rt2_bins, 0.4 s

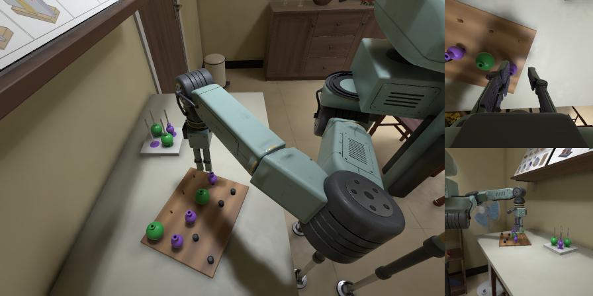R 575 141 106, 1 0 -100, 17 -98 0, 36. Base. Camera 392 511 583, 22 -65 -72, -96 -28 -4

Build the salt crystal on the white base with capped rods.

0 115 138 119 128 128 128 179 128 128 128
